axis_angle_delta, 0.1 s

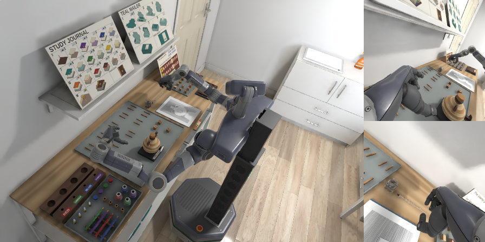R 656 -206 113, 0 -1 -100, 99 16 0, 13, tips 17 27 106, 17 67 108, 6 43 74, -10 40 66, -22 39 60. L 475 409 246, -17 -76 -63, -93 33 -14, 59, tips 15 3 124, 15 -97 126, 6 -44 74, -10 -41 66, -21 -40 59. Base. Camera -193 1053 1321, 33 -63 -70, -80 -58 15

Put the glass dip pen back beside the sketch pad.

done
